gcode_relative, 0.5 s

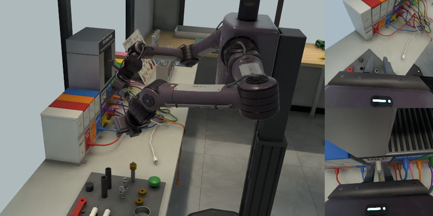R 621 -126 943, 55 0 -83, 0 -100 0, 24. L 442 301 1015, 43 -52 -74, -77 -64 1, 24. Base. Camera 181 1315 1620, 11 -89 -44, -99 -15 5

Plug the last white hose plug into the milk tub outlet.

T1 G91 G1 X-70.1 Y-11.9 Z62.2 A0.3 B-0.7 C8.1 S24.3
